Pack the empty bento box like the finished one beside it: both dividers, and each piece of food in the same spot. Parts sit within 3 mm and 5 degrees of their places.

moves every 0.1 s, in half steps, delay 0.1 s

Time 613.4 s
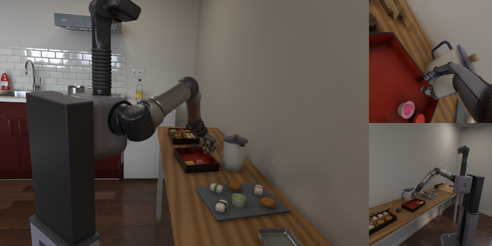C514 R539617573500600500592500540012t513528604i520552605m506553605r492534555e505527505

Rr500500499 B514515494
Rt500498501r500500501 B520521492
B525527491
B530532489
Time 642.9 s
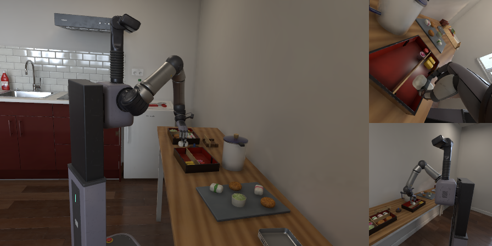C514 R507612595500600500527500404017t512519605i513560605m505537558r492535551e488507577

hold
R497504501
R497510501
R495524501500498500500
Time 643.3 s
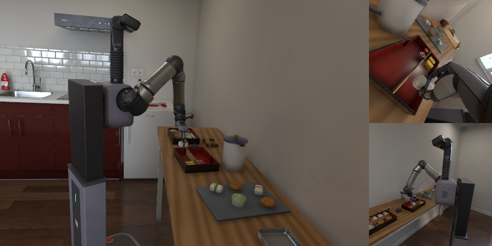C514 R506613595500600500527500404017t512519605i513560605m505537558r492535551e488508578

R495534501t501504499i501496500
R496540500501498498500
R497540501
R498540499
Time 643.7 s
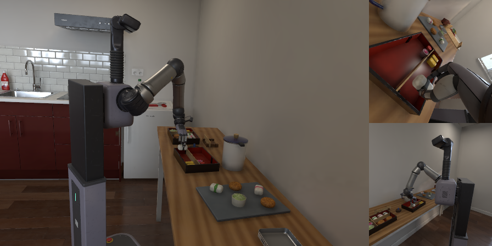C514 R506619595500600500528500404017t512519604i513560606m505537558r492535551e489512581

R497540501
R498534499
R497528501
R499520502
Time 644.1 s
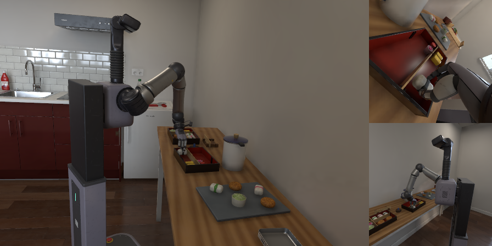C514 R506626595500600500528500404016t512519604i513560606m505537558r492535551e491516584

R497514501
R498508499
R498504499t501503499i500497499
Rt500501500i500499500
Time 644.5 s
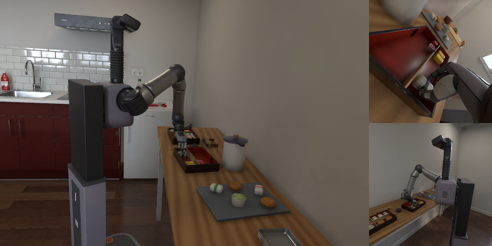C514 R506628595500600500528500404016t512519604i513560606m505537558r492535551e491518585

Rt500499500i500501500
Rt500498500i500502500
Rt500497500i500504500
Rt500496500
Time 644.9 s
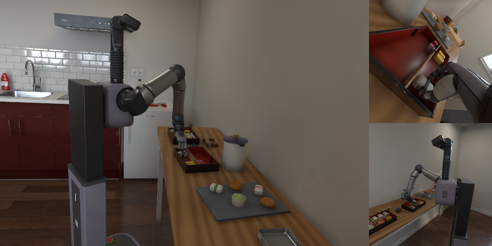C514 R506628595500600500528500404020t512517604i513562606m505537558r492535551e491518585

Rt500497500i500503500
Ri500501500m500500502r500499502
R498498499502500501500m500500503r500499503
R499496497516500504500m500500503r500499503
R500494496530500508500m500500502r500500502e513468457
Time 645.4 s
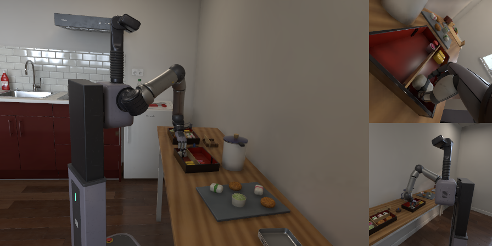C514 R506628595500600501528501404024t512514604i513565606m505536561r492534554e492517584

R501492491541500512500
R501490491545500514500r500500501
R501490489547500515500
R501492491545500514500
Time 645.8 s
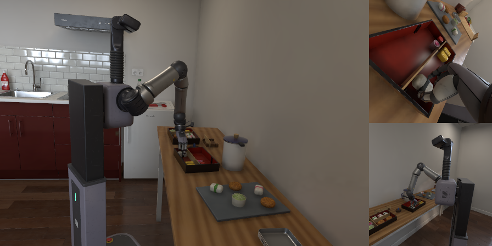C514 R506627595493597524527525407024t512514604i513565606m505536562r492534555e496511572

R498496496532500509500
R496498502
R495498509504500500500
R495498513
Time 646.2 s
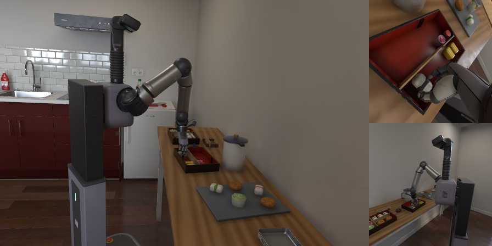C514 R506626594488591541525542413024t512514604i513565606m505536562r492534555e498509566

R495498513
R496500511
hold
R497500505
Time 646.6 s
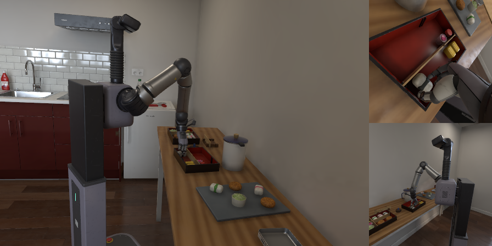C514 R506626596488591541525542413024t512514604i513565606m505536562r492534555e498510567

R498498503
hold
hold
hold
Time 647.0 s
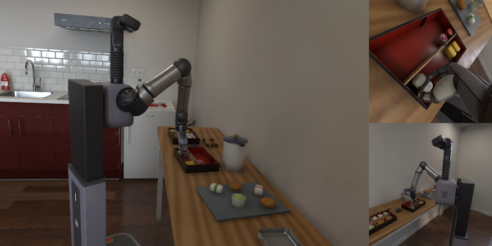C514 R506626597488591541525542413024t512514604i513565606m505536562r492534555e498510567

R498498499
R498494499
R498482499
R498466499t501499500i500501500e490478481
R499446497500498500500e485466466
R508430491498496499500
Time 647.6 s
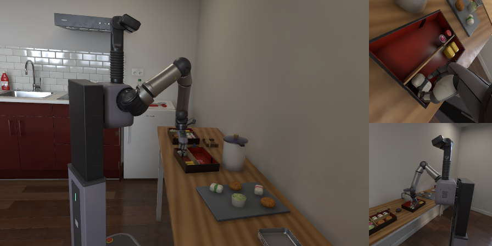C514 R506622597488591541525542413024t513514604i513565606m505536562r492534555e497507564

R529430466496488495500t500499500
R554442439494480494500
R575458414491476492500
R583472403491474492500e499486421
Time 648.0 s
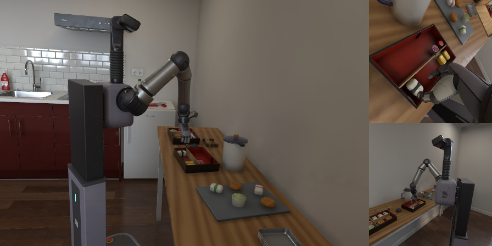C514 R512611590487592538533540414025t513513604i513565606m505536562r492534555e495501550

R588480398492474491500e497490429
R588486398492474491500
R588488398490474490500
R586492397490474490500
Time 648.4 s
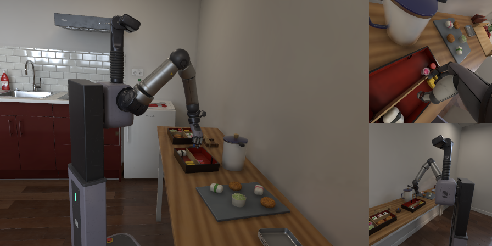C514 R527608572487594531548534419026t513513604i513565606m505536562r492534555e495500538

R588494398490472490500
R588496398490472490500
R588496398490474490500
R586498397490474490500e505520455
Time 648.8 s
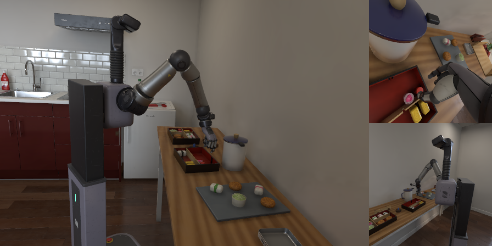C514 R542608554487596524562527426026t513513604i513565606m505536562r492534555e496503527

R588500398490474490500e509524457
R589502397490474490500e510530458
R588506398490474490500e513536452
R586508397490474490500e516544452
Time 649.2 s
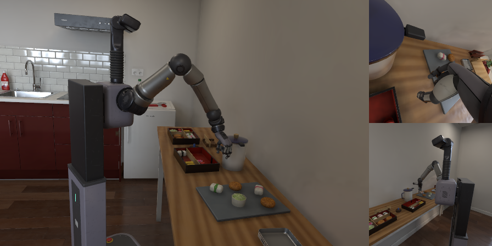C514 R558608536489598517574519436026t513513604i513565606m505536562r492534555e497508519

R586510397490474490500e517552450
R586514397492472491500e517560450
R587520400492472491500e518572448
R585524404490472490500
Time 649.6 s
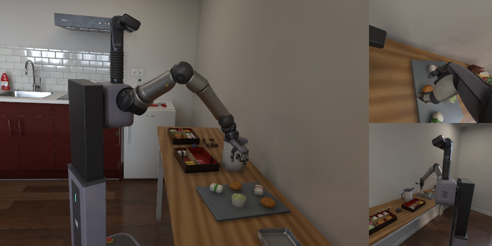C514 R573610519492599510584512448026t513513604i513565606m505536562r492534555e500517510

R576532412490474490500
R563536426490474490500
R546538443490474490500
R531534462492476491500
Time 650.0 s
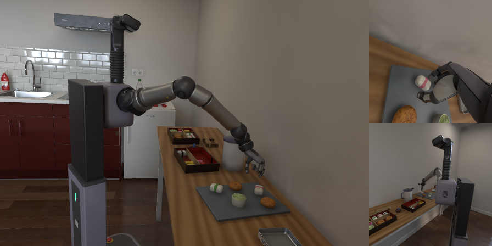C514 R586616504496600504592505461026t513513604i513565606m505536562r492534555e503532503

R516522479495482493500
hold
R500500500499498497500
hold
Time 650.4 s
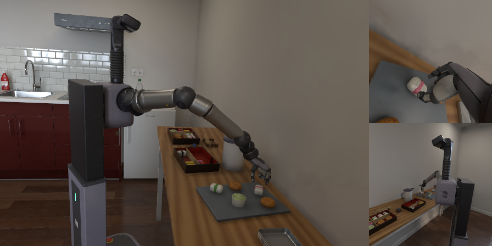C514 R590620499500600501595501470026t513513604i513565606m505536562r492534555e503536501

hold
hold
R498504499
R498510499497500501500
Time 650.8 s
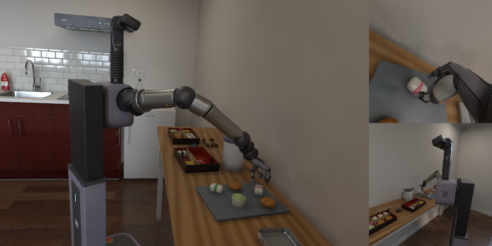C514 R590620500500600501595500470026t513513604i513565606m505536562r492534555e503536502

R498520499
R499526502
R499524502
R497520501
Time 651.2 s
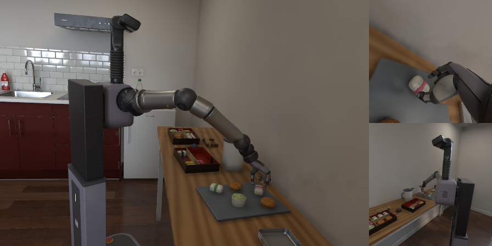C514 R590624499500600500595500470026t513513604i513565606m505536562r492534555e505539503

R497514501
hold
hold
R497500501
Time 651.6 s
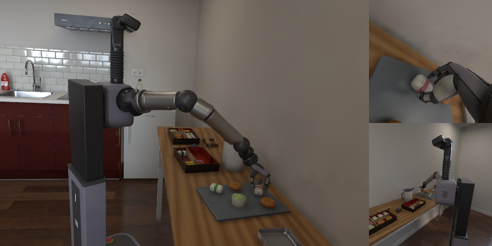C514 R590626499500600500595500470026t513513604i513565606m505536562r492534555e505540503

hold
Rt500505500i500495500
hold
Rt500505500i500494500
Rt500504500i500494500
Ri500495499r500500499
Ri500496499m500500498r500500498
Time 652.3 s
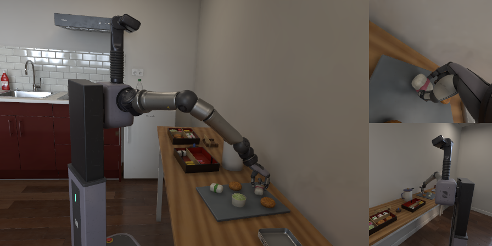C514 R590626499500600500595500470020t513516605i513560606m505536562r492534555e505540503

Ri500497499
Rm500500497r500500498
hold
Rt500505499i500496499r500501498
hold
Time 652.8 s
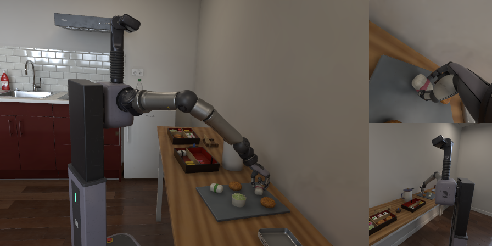C514 R590626499500600500595500470019t513517605i513560605m505537559r492534552e505540503

hold
R496482502
R496462502
R496434502
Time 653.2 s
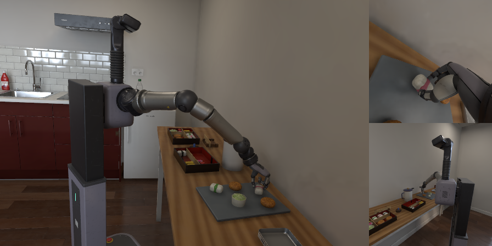C514 R590624499500600500595500470018t513518604i512559605m505536559r492535551e505539503

R492418509
R471418534500510500500e480418514
R445430560500518500500e489382560
R420448583500526500500e492368602
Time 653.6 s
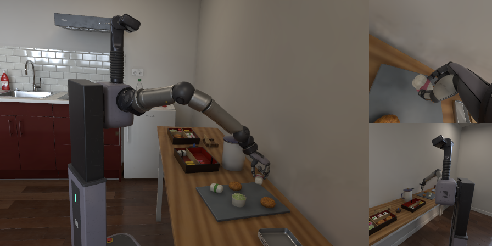C514 R586612504500600500594500466017t513518604i512559605m505536559r492535551e501526505

R405464593500530500500e490382614
R399478599500532500500e483410598
R398486601500532500500
R400490602500530500500
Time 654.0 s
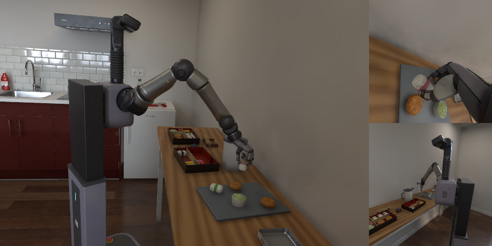C514 R570607520501600500586499450017t513518604i512559605m505536559r492535551e499508522

R401490605500530500500
R402492607502530501500
R402494607501530503500
R401498605501530503500
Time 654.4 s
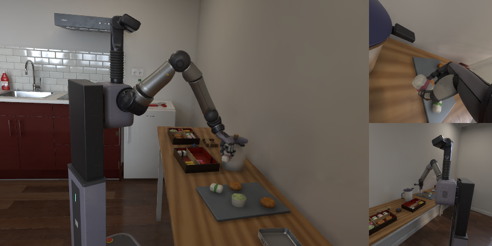C514 R554605537501600500576500435017t513518604i512559605m505536559r492535551e495501533

R401500605499530502500
R401502605500530500500
R401502605500530500500
R402504603500530500500
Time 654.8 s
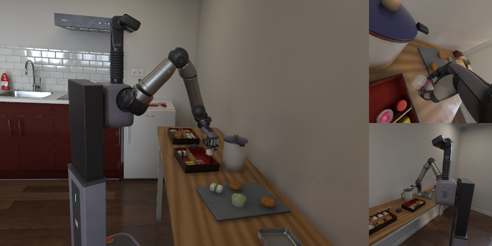C514 R537605555501600500563499423017t513518604i512559605m505536559r492535551e493498545

R402508603502530501500
R402512603501530503500
R403518601502530501500
R412524593502530501500
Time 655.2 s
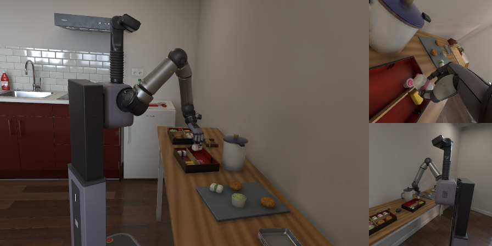C514 R520607572501600499548499413017t513518604i512559605m505536559r492535551e492500558

R424530581502530501500e499532578
R445534560502530501500
R460532542500528500500
R478522522500520500500
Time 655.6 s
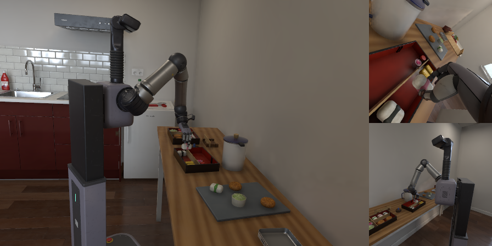C514 R510613584501600499532499405017t513518604i512559605m505536559r492535551e492506570

R490510510
R496502502502502501500
hold
hold
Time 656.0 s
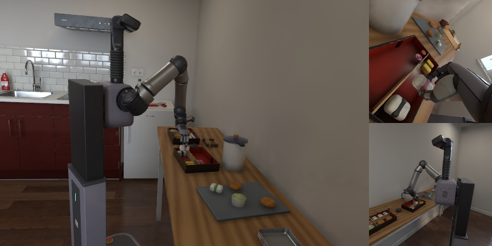C514 R508615585500600500528500404017t513518604i512559605m505536559r492535551e493507571

R502510501
R502522501
R502532501
R502534501
